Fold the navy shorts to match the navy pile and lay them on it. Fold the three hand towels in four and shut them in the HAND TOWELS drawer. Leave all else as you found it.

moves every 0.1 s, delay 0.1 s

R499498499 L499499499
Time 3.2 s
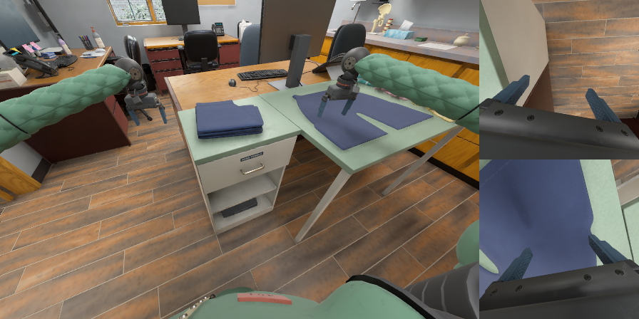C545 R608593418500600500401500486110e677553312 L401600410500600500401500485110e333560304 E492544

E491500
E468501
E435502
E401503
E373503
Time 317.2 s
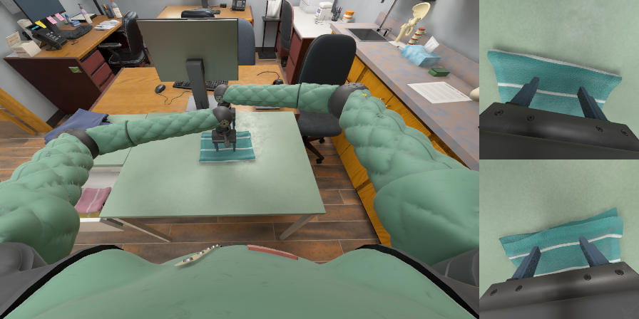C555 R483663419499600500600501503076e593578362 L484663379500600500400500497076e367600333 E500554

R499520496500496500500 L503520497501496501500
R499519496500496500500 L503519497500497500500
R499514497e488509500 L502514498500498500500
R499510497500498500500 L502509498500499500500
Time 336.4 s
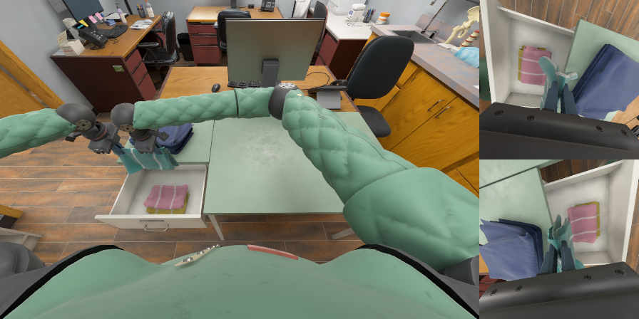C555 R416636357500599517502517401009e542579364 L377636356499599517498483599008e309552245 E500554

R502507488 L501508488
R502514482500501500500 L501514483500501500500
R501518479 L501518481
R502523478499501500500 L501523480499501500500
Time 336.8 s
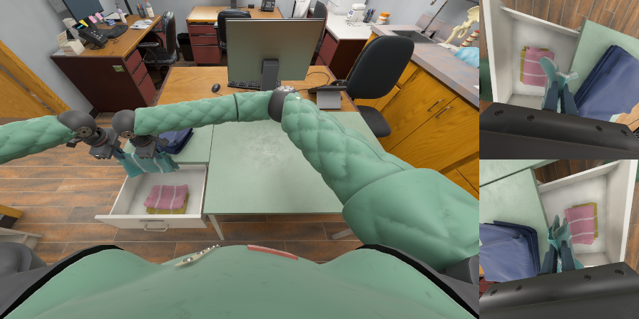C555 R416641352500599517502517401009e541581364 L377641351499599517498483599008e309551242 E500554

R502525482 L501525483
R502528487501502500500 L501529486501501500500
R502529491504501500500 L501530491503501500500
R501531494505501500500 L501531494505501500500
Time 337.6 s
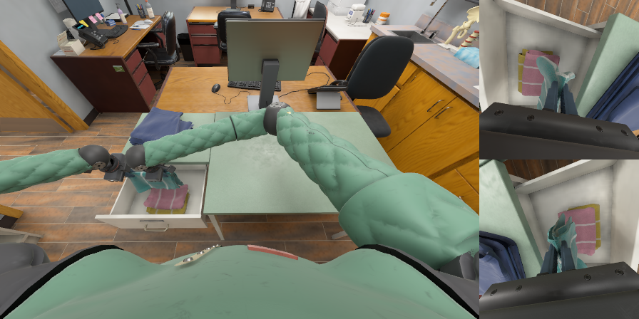C555 R417666345500596526501526404009e539593360 L377666344500597526499474597008e309553241 E500554

R502520509513500500500 L500521508513500500500
R502518512514501500500 L500518512514500500500
R501518514514501500500 L500517514514500500500
R501516515514500500500 L501516515513500501500
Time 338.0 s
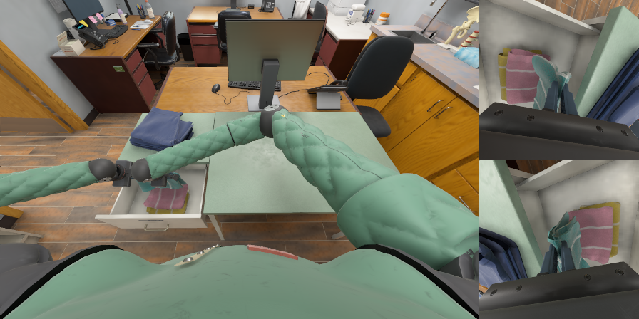C555 R417675349500590543501543410009e535595358 L377675349500590543499457590008e309556243 E500554

R501515516514500500500 L501515516514500501500
R501513518514500501500 L500513518514500501500
R501512520513500501500e488500497 L500512520514500500500
R501513521513500500500 L500513522513500500500
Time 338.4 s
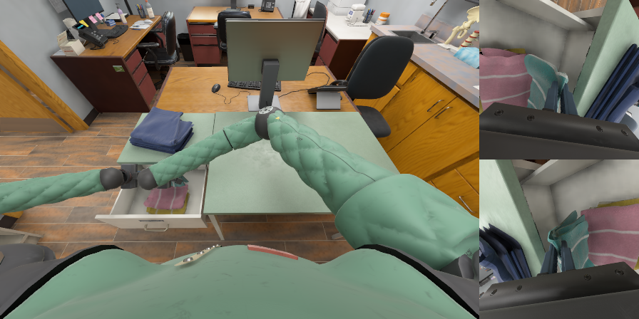C555 R417682356500581559500559419009e532596357 L377682356499581559500441581008e310562247 E500554

R501515522513500500500 L501514522513500500500
R501516520511500500500 L501515520511500500500e506520520
R501515517508500500500e495516492 L501515516508500501500e506519518
R501512512506500500500e499522490 L500512513506500501500
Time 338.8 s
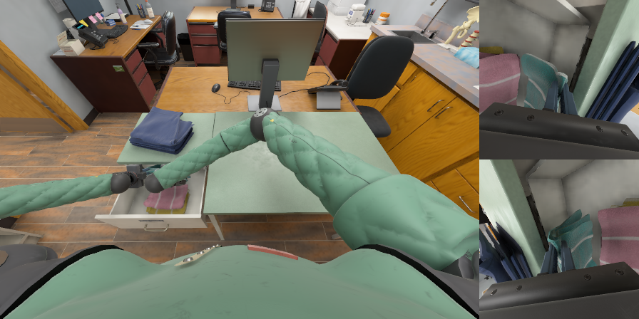C555 R417689366500570571501571430009e528596356 L377689365500570571499429570007e312569253 E500554

R502508507504500500500e501521491 L501509507504500500500
R501503503e499512494 L500502504
R501501501502500500500
hold
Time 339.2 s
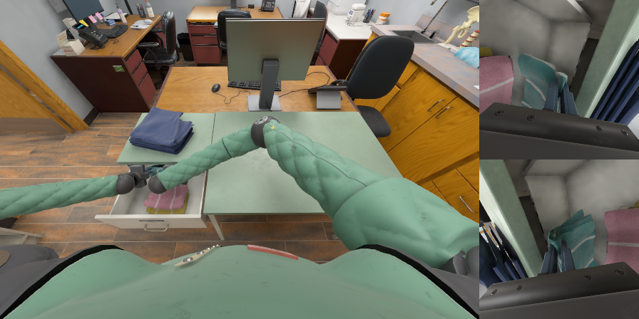C555 R416692369500568574501574432009e529603353 L377693368500567574500426567007e313573256 E500554

hold
hold
hold
hold
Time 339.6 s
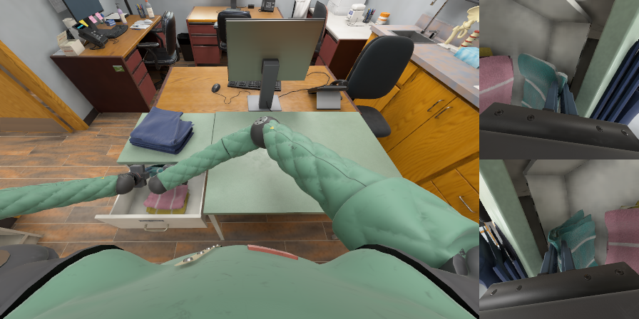C555 R416693369500567574501574433009e529603353 L377693368500567574500426567007e313573256 E500554

L500498500
hold
hold
hold
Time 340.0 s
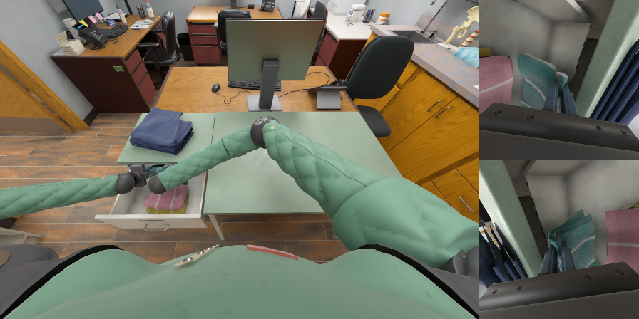C555 R416693369500567574501574433009e529603353 L377693368500567574500426567007e313573256 E500554

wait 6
R502501498 L501502498
R502506496 L501506496501499501500
R502509494 L501509494
R501509492 L500509492
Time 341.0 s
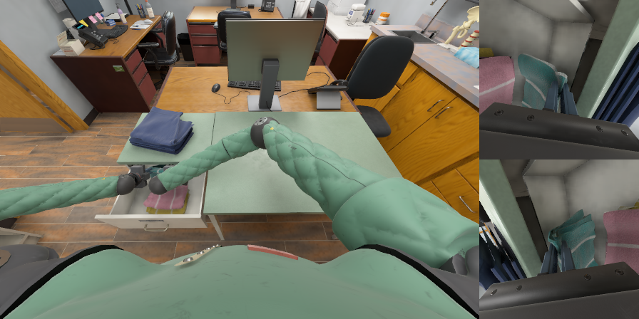C555 R417694368500567574501574433009e529604352 L377694367500567574499426567007e313574256 E500554

R501506488 L500507488501499500500
R501503484 L500503485500499500500
R502501481500499500500 L501501482
R502501480e496504496 L501501480
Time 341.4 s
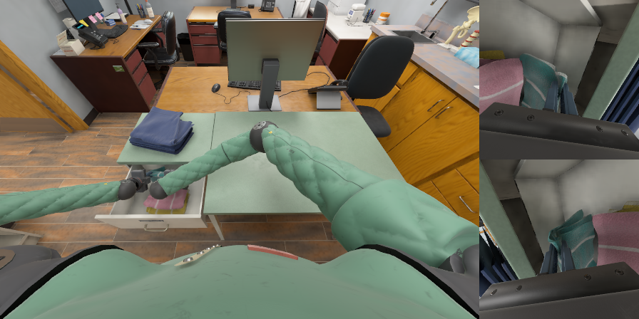C555 R417698364500567574501574433009e528607351 L377698363499567574499426567007e313575255 E500554

R502501480499500500500e494504496 L501501479499500500500
R501502479498501500500 L500501480498500500500
R501504479496501500500 L500503480496500501500
R501505479494500500500 L501505479494500501500
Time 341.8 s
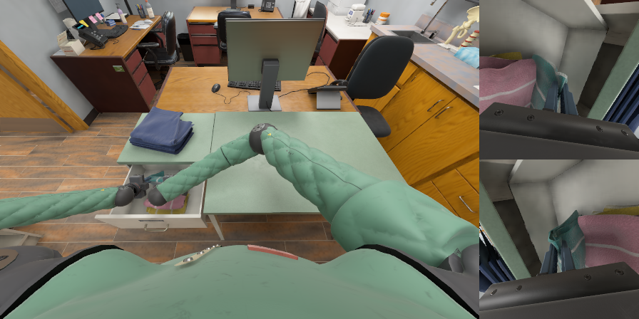C555 R417699356499569572501572431009e528609350 L377699355499569573499427569007e312573253 E500554

R502506479493500500500 L501506479492500500500
R502506480493500500500 L501507479492500500500
R501506482492500500500e500506496 L501507481492499500500
R501506484492500500500 L501506484492499500500
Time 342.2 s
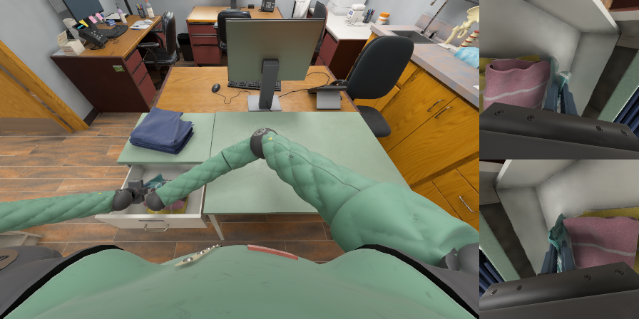C555 R417702347499575566501566425009e529613348 L377702347499575566499434575007e312571251 E500554

R501505486492500500500 L500505487492500500500
R502505487491500500500 L500505487491500500500
R502505489491500500500 L501505488491500500500
R501505489491500500500 L501505489491500500500
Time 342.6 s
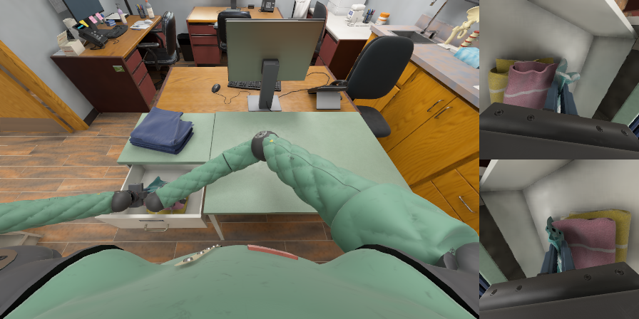C555 R417705342499582557501557418009e530615347 L377705341499582557498443582007e312571251 E500554

R501504489491500500500 L501505489491500501500
R501504489492500500500 L500504489491500501500
R501505489492500500500 L501504489492500500500
R501505489491500500500 L500505488492500500500
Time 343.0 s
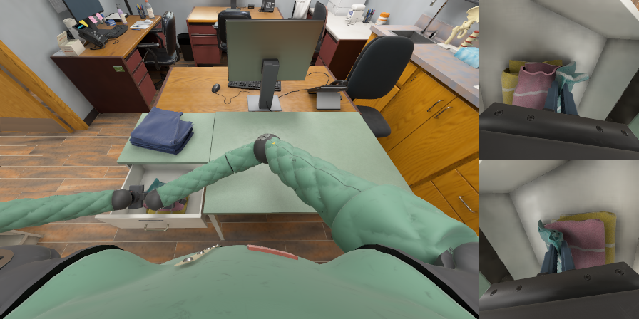C555 R417708337499588547501547412009e532618346 L377708337499589546499454589007e312570251 E500554

R501504489491500500500 L501505488491500500500
R502504489491500500500 L501505489491500500500
R501504491492500500500e499504497 L501504491492500500500
R501504492493500500500 L501503492493500500500
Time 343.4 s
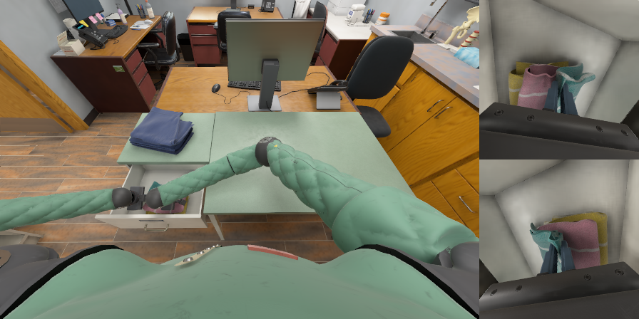C555 R417710333499593536501536407009e534621345 L378710333499593536499464593007e312570252 E500554

R501502493495500500500 L501502493495500500500
R501501494496500500500 L500502494496500500500
hold
R501499498
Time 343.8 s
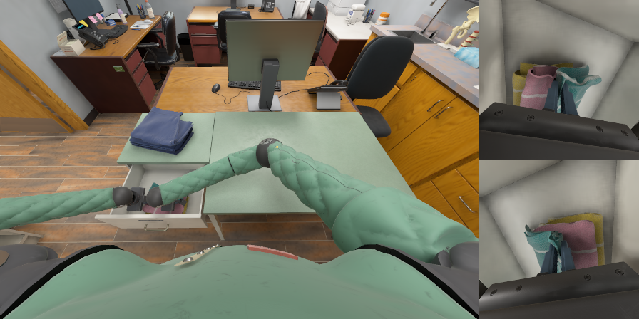C555 R417712331499596529501529404009e535622344 L378712330500596529499471596007e312571253 E500554

hold
hold
hold
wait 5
R501498499499500500519 L501498499499499501520
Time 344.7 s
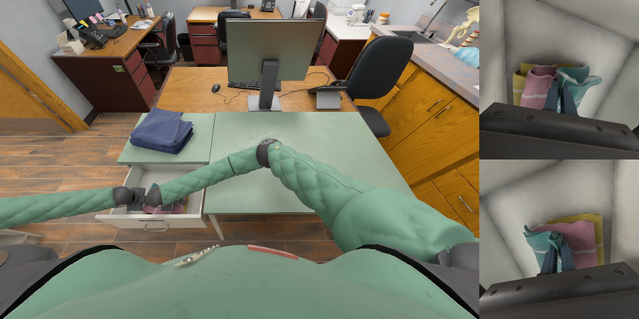C555 R417712331499596529501529404009e535622344 L377712330500596529499471596007e312571253 E500554

hold
hold
R501499499 L501499499500500500500
hold
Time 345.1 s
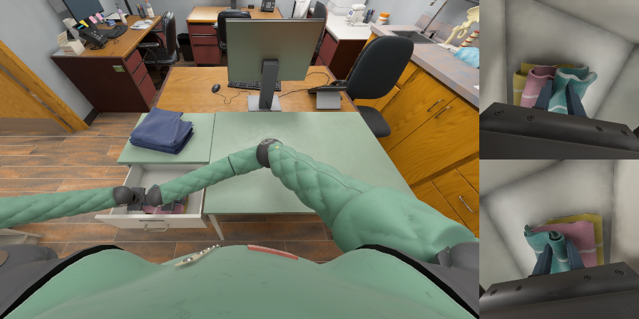C555 R417712331499596528501528404028e535622344 L377712330499596528498472596027e312571253 E500554

hold
hold
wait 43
R501498499500500500522 L501498499500500500522
hold
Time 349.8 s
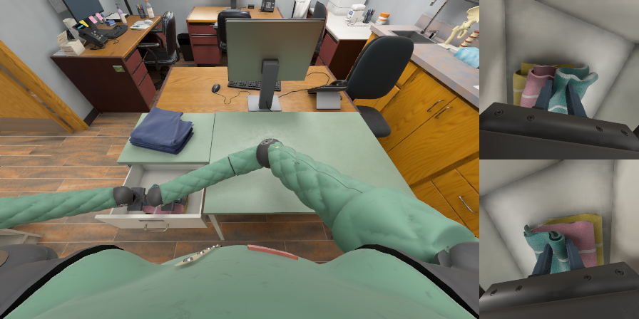C555 R417712330500596528501528404028e535622344 L378712330499596528498472596027e312571253 E500554

hold
hold
hold
hold
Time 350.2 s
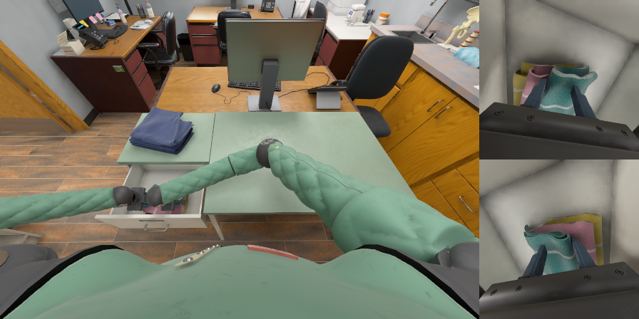C555 R417712330500596528501528404050e535622344 L378712330499596528498472596049e312571253 E500554

R501499499500500500522 L500499499500500500522
hold
hold
L501498499
R501498500500500500516 L501498499500500500517
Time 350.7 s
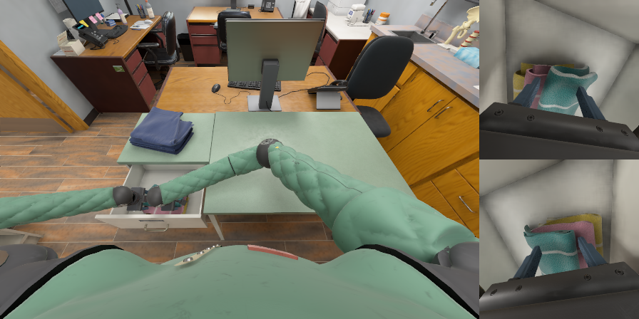C555 R417712330500596528501528404072e535622344 L377712330499596528498472596071e312571253 E500554

hold
hold
hold
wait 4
R500492499 L501491500
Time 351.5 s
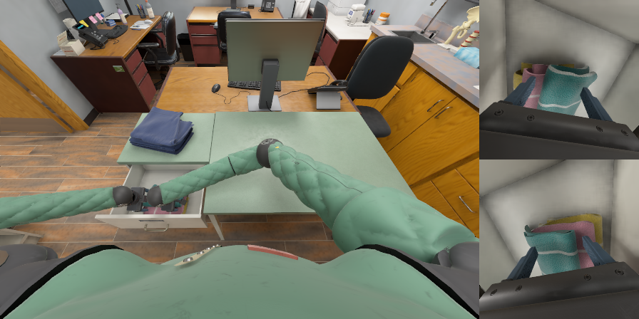C555 R417712331500596528501528404088e535622344 L377712330500596528498472596088e312571253 E500554

R500484500 L501483501
R500475502499499500500 L501474502
R501470503498500500500 L501469503499500500500
R501465504498500500500e501485510 L501466502499501501500
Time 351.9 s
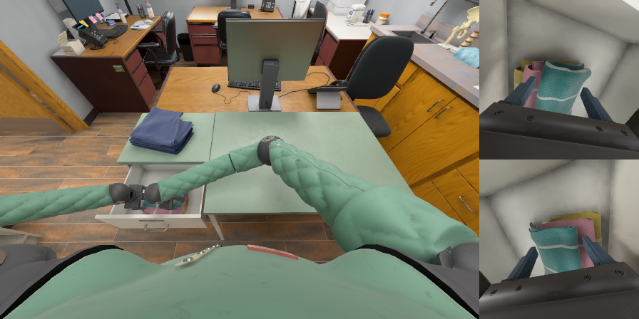C555 R417705331500596527502527404088e536620346 L378705331500596528498472596088e311568251 E500554

R501463505498500500500e501483511 L501464501499501500491
R502463506497500500500e502483510 L500465500
R504464506496500500500 L501466499500500500487
R506463507496500500500 L501467498
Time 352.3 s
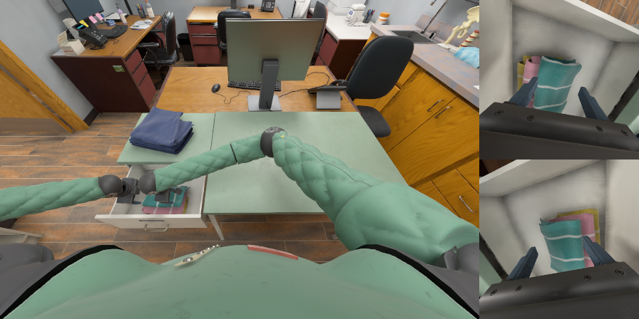C555 R418690334499597523502523403088e538614350 L377691332500596526499474596072e310561246 E500554

R508464508497500500500 L501469497501500500492
R510465508497500500500 L501470497501500500500
R512466509497500500500 L500471496501500500494
R513467509497500500500 L501474495
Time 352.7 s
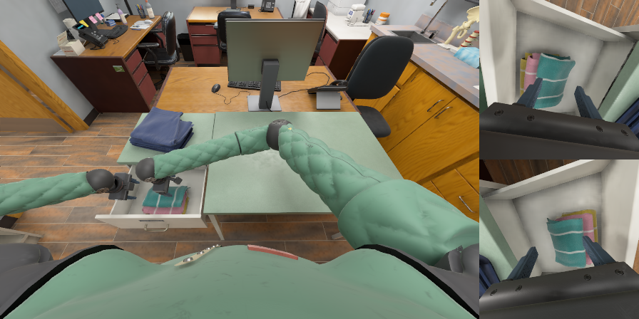C555 R421676337499598518502518402088e543608354 L377678331499596527499473596058e309554239 E500554

R512473507497500500500e509486508 L501478495
R510479506e506489506 L501484496
R507485504499500500500 L500490496
R504492501 L501494497
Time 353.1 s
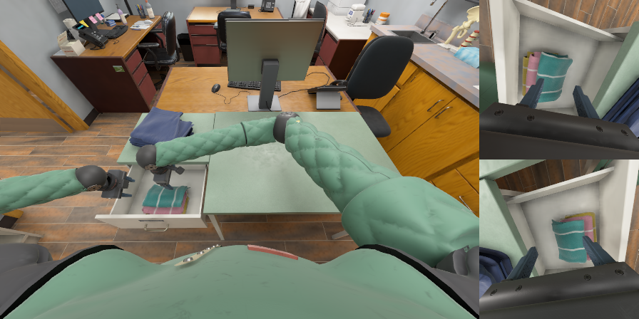C555 R425666340499599515502515401088e548602358 L377670329500596528499472596058e308549234 E500554

R502496500 L501497499500500500497
hold
L501499499
hold
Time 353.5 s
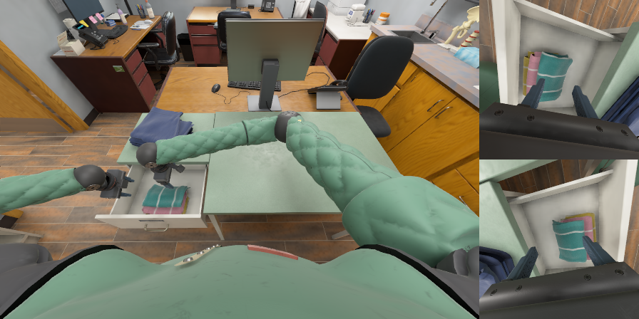C555 R425665341499599514502514401088e549601358 L377670329500596528499472596055e309548233 E500554

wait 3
R509495500 L502498492502500501496
R518491502 L504498484504500501487
R528486504e509498501 L506498475506500500500e500493483
R534482504e528491506 L507498470508500500490
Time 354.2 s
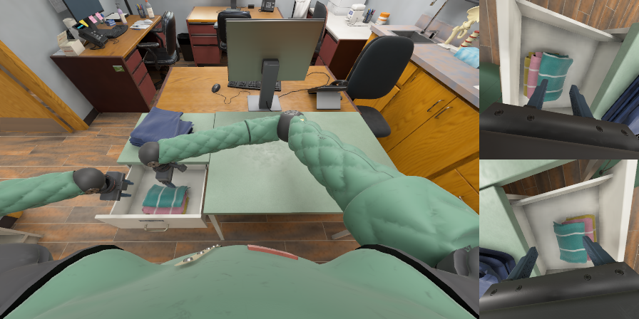C555 R429663341499599514502514401088e553600359 L378670326499595530499470595042e309547231 E500554

R541481505500500500500e535486507 L507498467510500500500
R544481506 L507498467510500500490
R546482505499501499500 L508498469510500500500
R545483505499501499503 L509499472510500500496
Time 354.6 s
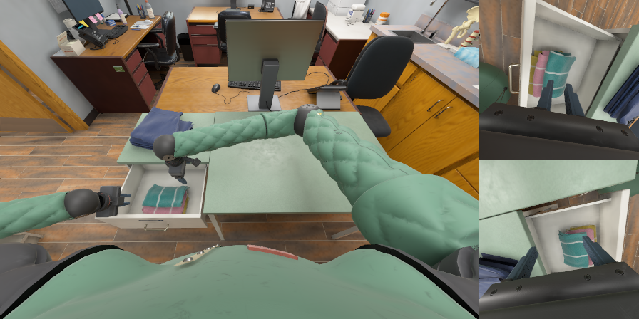C555 R444656344499599515502515401088e568596362 L380669314499591542499458591022e309542222 E500554

R546485505 L508500474509500500500
R545486503500500500505 L508501476508500500495
R547486503 L508503477508500500500
R547487503 L509505478508500501496
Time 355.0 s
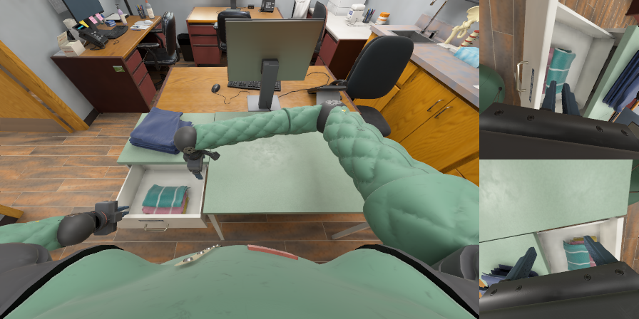C555 R463650346500599514501514401093e587592361 L383670303499584554499446584013e310539217 E500554

R548488504e546485493 L509507479508500501500
R548489504500500500505 L509509481508500500500
R548490503 L509510484508501500500
R548490503500500499503 L509510487508501500493
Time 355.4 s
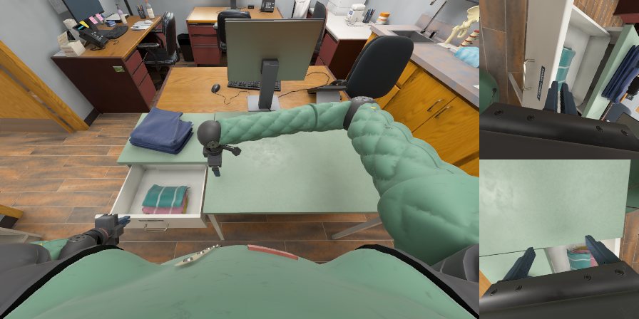C554 R482645348499599514501514401098e607586358 L386673295498578563499437578007e309542217 E500554

R547490504 L508510491507500500500
R548491504500500500503 L508513494507500500500e497521528
R548493504 L508516496507500500500e497524533
R548493504500500500504 L508518498508500500500
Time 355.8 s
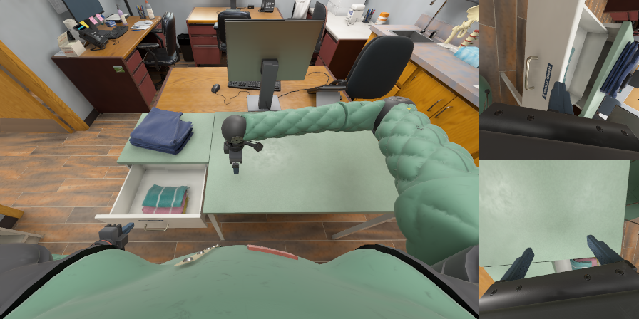C554 R501642350500599514501514401104e627582351 L389678291499570571499429570000e308548225 E500554

R547493504 L508519498507500500500
R548492503 L508519499507500500500
R549493502e542486469 L507517500506500501500
R547494501e539485469 L505514502505500501500
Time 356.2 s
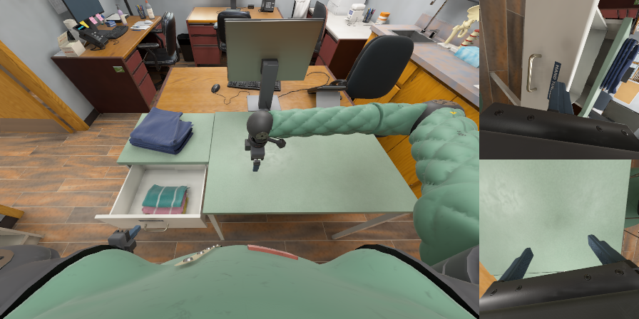C555 R521639352500599514501514401108e647577338 L392686290499562578499422562000e308560237 E500554

R543495500e534487470 L505510507504500500500
R537496499 L504508511
R529497499 L503505512
R520498500 L502503509
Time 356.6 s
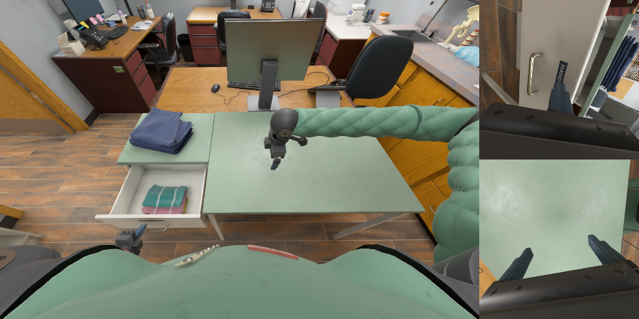C554 R539637353500599514501514401108e663571325 L394691294499558582499418558000e309568244 E500554

R510499500
R504499499 L501499501
hold
hold
hold
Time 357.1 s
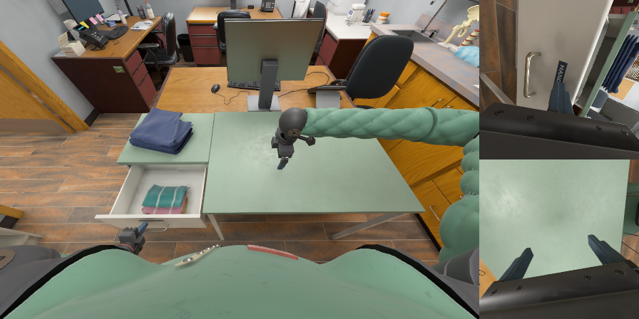C554 R544637353500599514501514401108e667570321 L394693296499558582499418558000e309569245 E500554

hold
hold
L501499498
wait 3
L501498502
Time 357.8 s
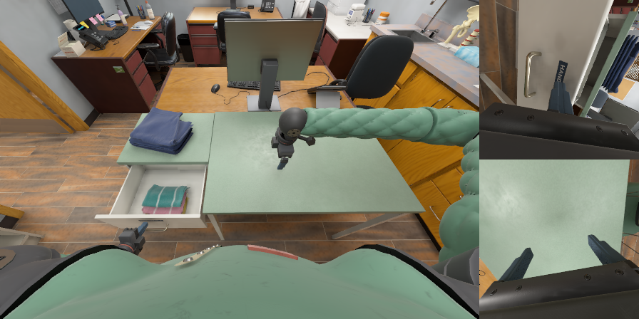C554 R544637353500599514501514401108e667570321 L394693296499558582499418558000e309570245 E500554

L501498505
L500499507
L500499508
L501498509
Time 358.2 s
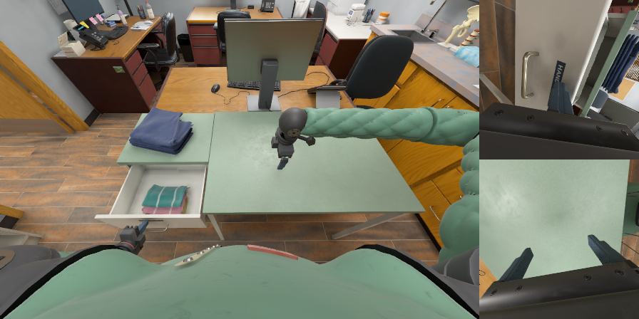C554 R544637353500599514501514401108e667570321 L394693298499558582499418558000e309570245 E500554

L501498509
L501498513
L501498515
L501498518
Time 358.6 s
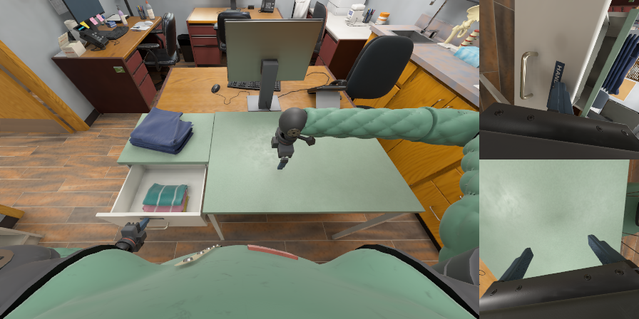C554 R544637353500599514501514401108e667570321 L394693302499559581499419559000e309569246 E500554

L501498520
L501498522
L501498524
L501498527502500500500
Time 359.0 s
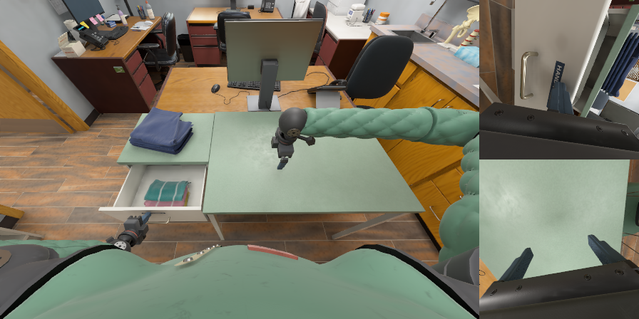C554 R544637353500599514501514401108e667570321 L394693309499559581499419559000e309570247 E500554

L501498528
L501497529
L501497529
L500497531
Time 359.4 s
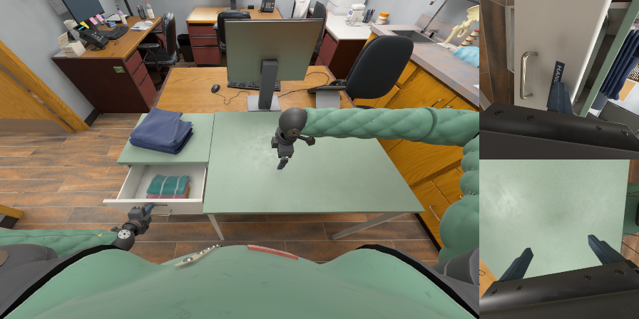C554 R544637353500599514501514401108e667570321 L394693319499558581499419558000e310571250 E500554

L500497530
L500497530
L500497529e503503516
L500497530
